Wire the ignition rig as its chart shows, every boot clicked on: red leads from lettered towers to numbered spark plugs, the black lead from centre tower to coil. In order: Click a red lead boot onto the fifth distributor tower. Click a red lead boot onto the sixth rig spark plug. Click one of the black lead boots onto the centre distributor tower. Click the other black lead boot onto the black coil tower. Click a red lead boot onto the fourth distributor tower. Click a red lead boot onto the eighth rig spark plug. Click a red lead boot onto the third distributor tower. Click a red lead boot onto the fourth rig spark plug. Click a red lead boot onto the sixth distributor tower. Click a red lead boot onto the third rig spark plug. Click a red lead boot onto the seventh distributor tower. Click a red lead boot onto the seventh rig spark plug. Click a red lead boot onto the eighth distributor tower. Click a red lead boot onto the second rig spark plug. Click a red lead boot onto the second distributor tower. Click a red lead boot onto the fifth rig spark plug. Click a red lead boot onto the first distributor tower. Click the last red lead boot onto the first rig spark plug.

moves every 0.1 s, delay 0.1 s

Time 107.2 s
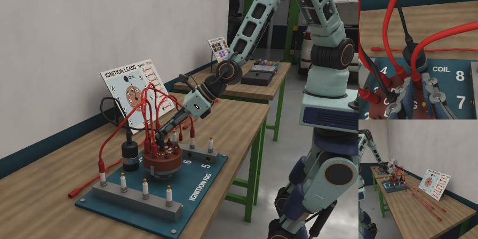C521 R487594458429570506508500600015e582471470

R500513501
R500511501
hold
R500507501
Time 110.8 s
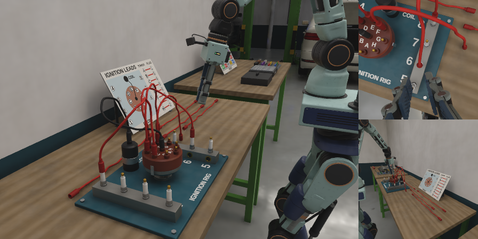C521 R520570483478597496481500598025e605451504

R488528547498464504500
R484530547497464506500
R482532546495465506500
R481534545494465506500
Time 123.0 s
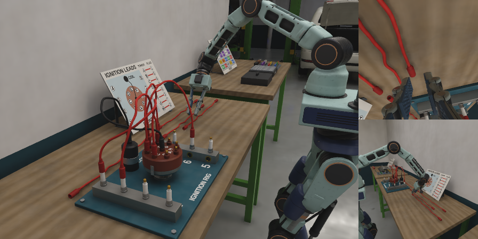C521 R516612565473573437592500460024e579497563

R497505505
R499502501500501500500
hold
hold
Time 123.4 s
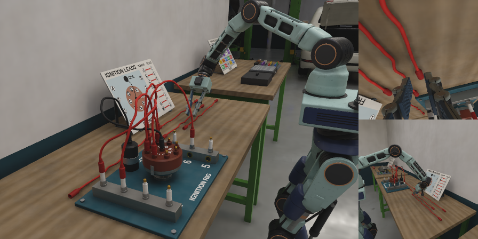C521 R515614568469571436590500456024e580503567

hold
hold
R496502492
R492504483
R488508475501499500500
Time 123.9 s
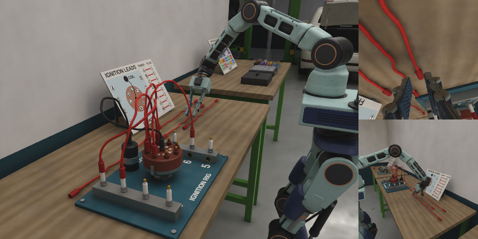C521 R514615566469571436590500456024e580502567

R487511473
R489516476
R493519485
R496516492
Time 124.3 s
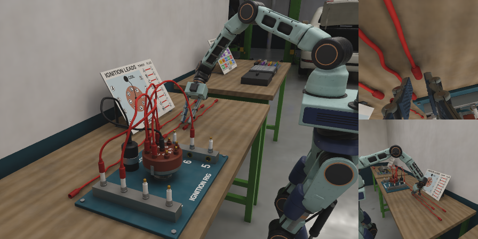C521 R509620556470571437590500457024e576503564

R498510496
R499504498
hold
R500501500500499500476
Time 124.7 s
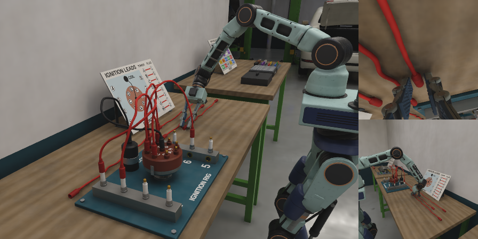C521 R509624554470571437590500457024e574506564

hold
hold
hold
hold
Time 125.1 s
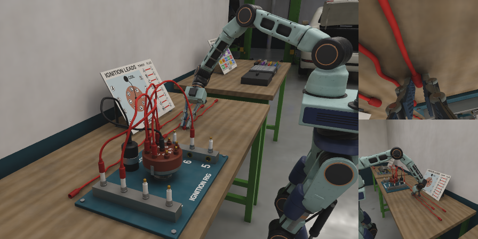C521 R509624554471571436591500458015e574507564

hold
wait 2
R499495500
R500489500
R501477497501499500500
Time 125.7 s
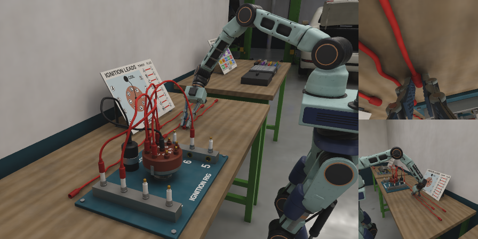C521 R509623554470571436591500458015e574506564

R503467492502498499500
R508457480506494497500
R514453467511489495500
R518454457514486495500
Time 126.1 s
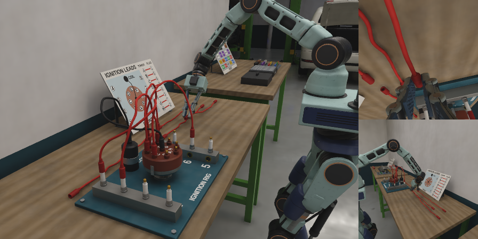C521 R511608548475576440593501463015e576493557

R520458452516484495500
R522464450517483495500
R523468447518482495500
R523473445519482497500
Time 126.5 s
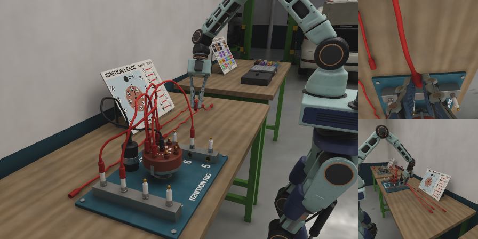C521 R520590528492590457599501485015e582469533

R522475442520481499500
R520478442521480500500
R516480442522480502500
R510482440522479504500
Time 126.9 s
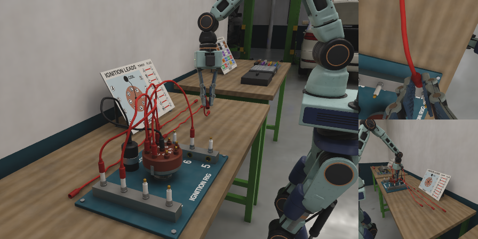C521 R528580503501599486599501514015e594456509

R503482441522479506500
R493483444522479508500
R484483444522478510500
R474487449521478512500
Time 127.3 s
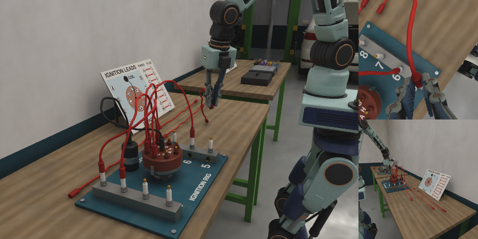C521 R527572478490598519589500545015e602453493

R465492455520478514500
R457502462518478516500
R451512471516478517500
R452524483513481516500
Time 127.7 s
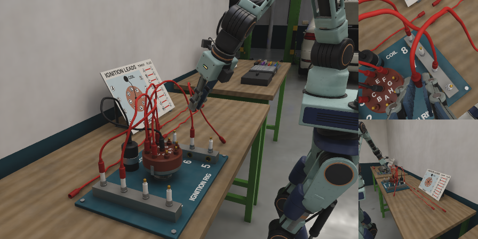C521 R511571460462584538570499571015e597459477

R457533491510484514500
R472535497506489510500e485524474
R488531500
R497521502500498501500
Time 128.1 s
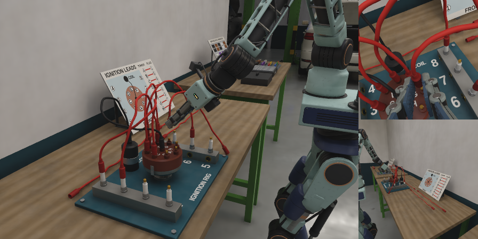C521 R496584456441571539555500583015e590470462

R500513502
R500506502500500500500
hold
hold
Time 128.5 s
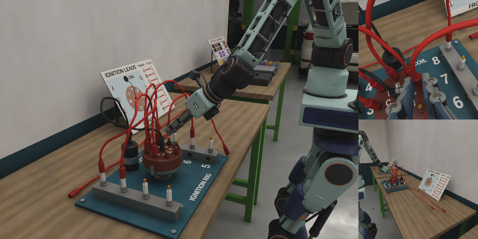C521 R496589456440571538554500584015e588473459

hold
R500504501
R500508501
R500510501
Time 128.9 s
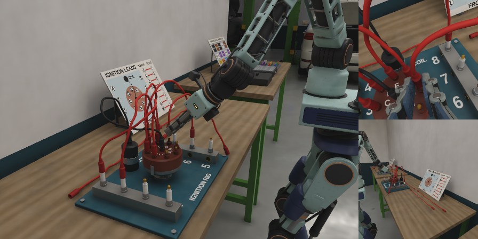C521 R496590457441571538554500584015e587473459

R500510501
R500510500
R501511501
R501512501
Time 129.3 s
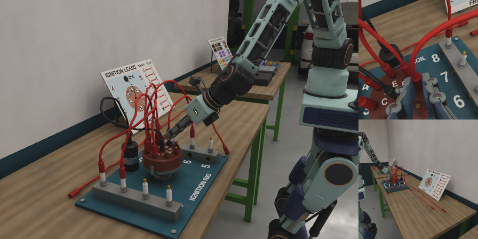C521 R496593456440570538554500584015e586476457

R500512501
R500513501
hold
R500510501
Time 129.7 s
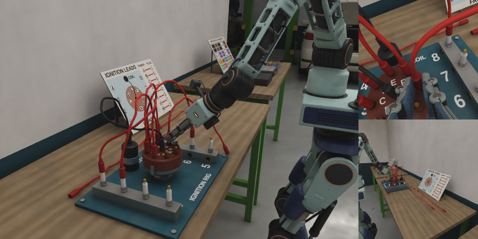C521 R496595456439569539554501584015e586477455

R500509501
R500507501
R500504501
R500501501
R500499501
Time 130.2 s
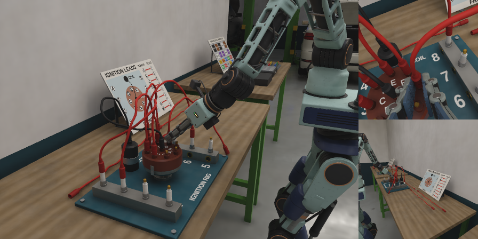C521 R496595456440570539554500584015e586477456

hold
hold
R500499501500500500514
R501499501500500500509
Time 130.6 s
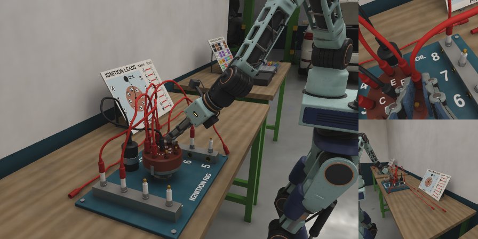C521 R496595456440571538554500584015e586477456

hold
hold
R501499499
R503496498
